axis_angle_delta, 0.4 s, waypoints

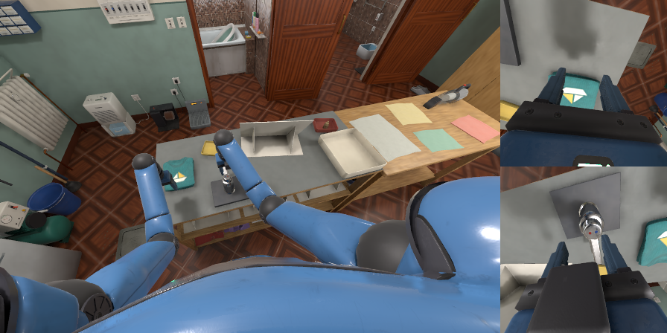R 554 16 206, 0 0 -100, -6 100 0, 60. L 528 325 158, 0 0 -100, -10 99 0, 60. Base. Camera 100 -11 899, 55 -9 -83, -16 -99 0

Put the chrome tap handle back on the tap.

right position: 2.4 -8.2 -0.3; rotation: -0.07 0.02 -1.00 5.5
left position: 0.0 0.0 0.0
base: 0.0 0.0 0.0
